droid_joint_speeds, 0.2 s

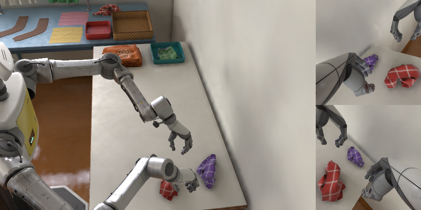R joints 60 60 -61 101 56 -59 45, 737 -264 135, 0 1 -100, 97 24 0, 29, tips 15 28 134, 25 74 136, 6 74 135, -11 74 131. L joints 80 31 -82 82 64 -46 56, 760 -50 116, -9 -17 -98, -91 42 1, 29, tips 15 -28 134, 25 -74 135, 7 -74 136, -11 -74 131. Torso joints 675. Base. Camera 514 -995 1288, 11 73 -68, 99 -13 2

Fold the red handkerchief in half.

[0.00, -0.01, 0.00, 0.01, -0.01, -0.01, 0.02, 0.71, 0.000, 0.000, 0.000, 0.000, 0.000, 0.000, 0.000, 0.000, 0.000, 0.000, 0.000, 0.000, -0.16, 0.04, 0.15, -0.11, 0.40, 0.29, -0.35, 0.72, 0.000, 0.000, 0.000, 0.000, 0.000, 0.000, 0.000, 0.000, 0.000, 0.000, 0.000, 0.000, 0.000, 0.000, 0.000, 0.00]
